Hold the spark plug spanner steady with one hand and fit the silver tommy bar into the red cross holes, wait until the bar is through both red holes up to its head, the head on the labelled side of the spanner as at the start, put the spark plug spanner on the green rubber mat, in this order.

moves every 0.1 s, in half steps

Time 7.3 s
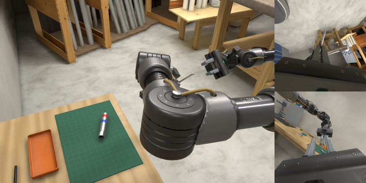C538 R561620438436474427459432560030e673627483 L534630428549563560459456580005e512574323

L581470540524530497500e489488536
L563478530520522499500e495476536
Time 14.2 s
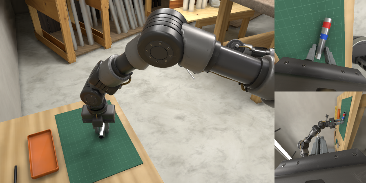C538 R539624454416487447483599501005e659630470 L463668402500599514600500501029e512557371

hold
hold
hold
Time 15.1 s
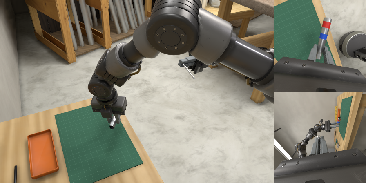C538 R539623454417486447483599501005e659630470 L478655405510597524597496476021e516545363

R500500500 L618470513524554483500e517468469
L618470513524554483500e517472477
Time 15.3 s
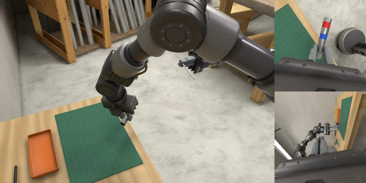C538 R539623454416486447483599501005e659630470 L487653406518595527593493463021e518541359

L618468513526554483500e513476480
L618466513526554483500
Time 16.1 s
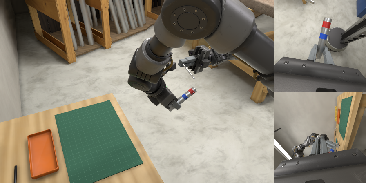C538 R539623454416486447483599501005e659630470 L534640411559576528539503408021e522534358

L532482561510524492500e487524524
L502490556
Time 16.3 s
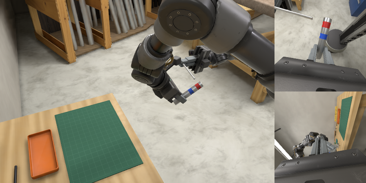C538 R540624454416486447483599501005e659630470 L538638418564573524530505405021e521536361

L491496534
hold
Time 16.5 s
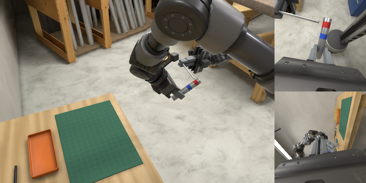C538 R539624454416486447483599501005e659630470 L537638422565572524529505404021e520538363

hold
hold
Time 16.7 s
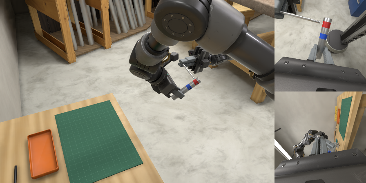C538 R539623454416486447483599501005e659630470 L537638422565572524529506405021e520538363

hold
hold
R500502498
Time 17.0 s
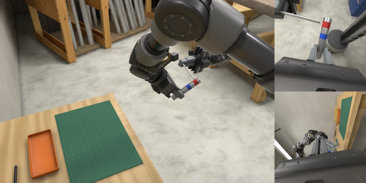C538 R539623454416486447483599501005e659630470 L537638422565572524529506405021e520538363

R502504496498502500500
R502504492498504500500
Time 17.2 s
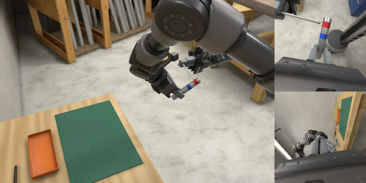C538 R539624453416486447483599501005e659631470 L537638422565572524529506405021e520538363

R504504492
R504500490
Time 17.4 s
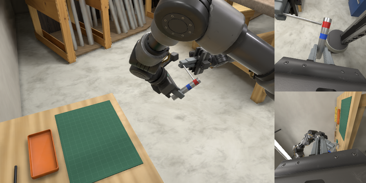C538 R539624453416486448483599501005e660633470 L537638422565572524529506405021e520538363

R506500488
R504500486
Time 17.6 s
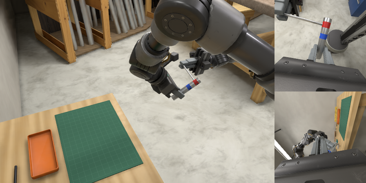C538 R540624452416486448483599501005e661634469 L537638422565572524529506405021e520538363

R504500488
R504500488e500512490
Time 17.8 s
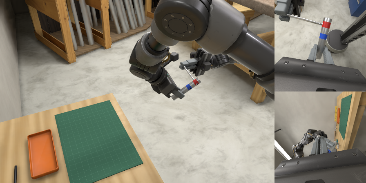C538 R540624450416486448483599501005e661635469 L537638422564573524529506405021e520538363

R506500488
R506500488
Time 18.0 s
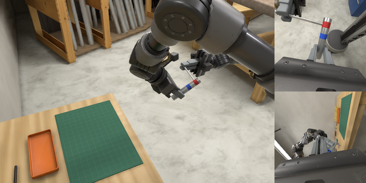C538 R541625449415486448483599501005e661636468 L537638422565572524529506405021e520538363

R504500488
R504500488
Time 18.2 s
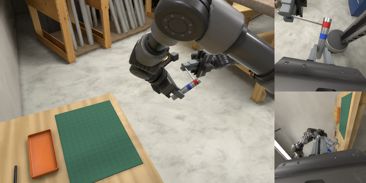C538 R541625448415486448483599501005e662637467 L537638422564573524529506405021e520538363

R504500488
R504500492 L500498500
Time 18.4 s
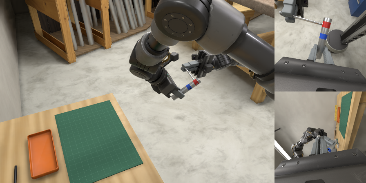C538 R541625447416486448483599501005e662638467 L537638422564573524529506405021e520538363

hold
hold
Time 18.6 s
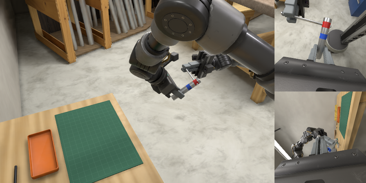C538 R541625446415486448483599501005e662639467 L537638422564573524529506405021e520538363

hold
R507500480
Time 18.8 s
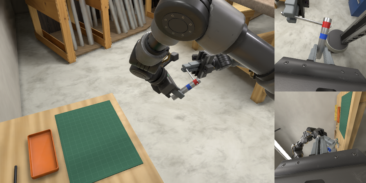C538 R542625446415486449483599501005e662639467 L537638422564573524529506405021e520538363

R513500460
R516502445
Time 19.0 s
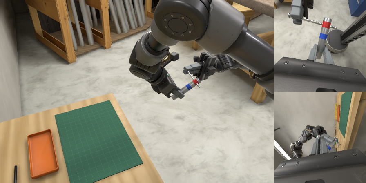C538 R543625441415486449483599501005e663641466 L537638422564573524529506405021e520538363

R516502445
R516502447
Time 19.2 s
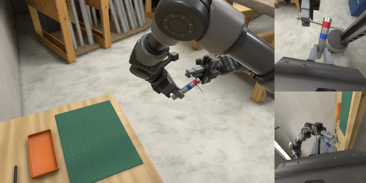C538 R544625436415486449483599501005e665645463 L537638422564573524529506405021e520538363

R513502456500500500514
R509502474500500500512
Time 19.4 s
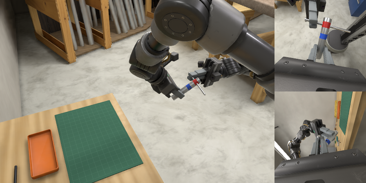C538 R545625433415486449483599501005e666648461 L537638422564573524529506405021e520538363

hold
hold
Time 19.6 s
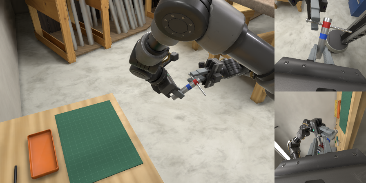C538 R546625431415486449483599501019e666648461 L537638422564573524529506405021e520538363

R500498504
R495498520
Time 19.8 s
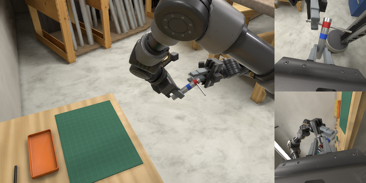C538 R546625432415486449483599501017e666648461 L537638422564573524529506405021e520538363

R489498540
R486496552
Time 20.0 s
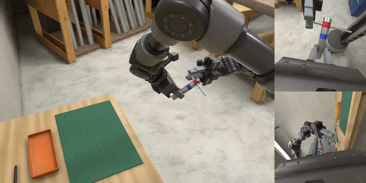C538 R544625437415486449483599501017e665646463 L537638422564573524529506405021e520538363

R486496552
R495498538
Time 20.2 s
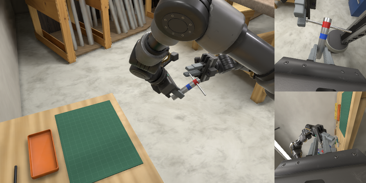C538 R543625441415486449483599501017e664643465 L537638422564573524529506405021e520538363

R507500522
hold
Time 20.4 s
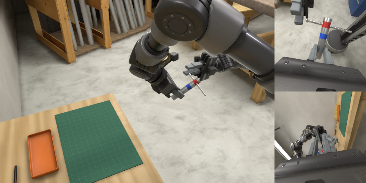C538 R544625443415486448483599501017e664642466 L537638422564573524529506405021e520538363

R504500504
hold
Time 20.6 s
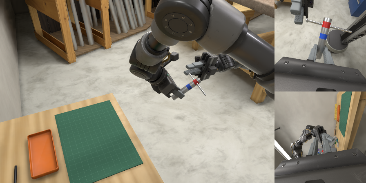C538 R544625443415486448483599501017e665642466 L537638422564573524529506405021e520538363

R500500500500500500483
hold
hold
